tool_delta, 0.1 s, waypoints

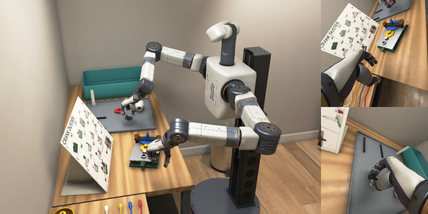R -200 861 1574, 0 100 0, -95 0 32, 16, tips 15 31 124, 24 62 125, 6 62 125, -10 41 57, -22 41 52. L -20 794 1059, 0 100 0, 78 0 -63, 40, tips 15 -20 124, 23 -75 125, 6 -75 125, -10 -41 65, -22 -39 59. Base. Camera 926, -1 45 89, 100 2 0

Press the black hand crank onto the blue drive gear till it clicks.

R548452463500500503485t501514496i498493498m500493497r500500500l500500500 L500500500501500499501t500500500i500500500m500500500r500500500l500500499 B500500500
